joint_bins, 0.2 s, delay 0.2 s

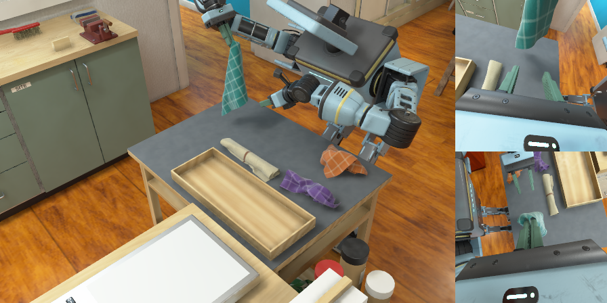R joints 153 47 -72 82 134 -104 -33, 467 -219 1211, 0 58 -82, 100 -1 -1, 3. L joints 133 36 -82 112 -62 46 -18, 454 -35 1035, -1 -82 -57, -100 1 1, 49. Torso joints 308. Base. Camera 1425 945 1890, -48 -62 -62, -76 65 -6

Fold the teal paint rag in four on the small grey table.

130 129 127 134 123 135 143 12 133 132 122 136 116 118 146 111 128 128 128 128
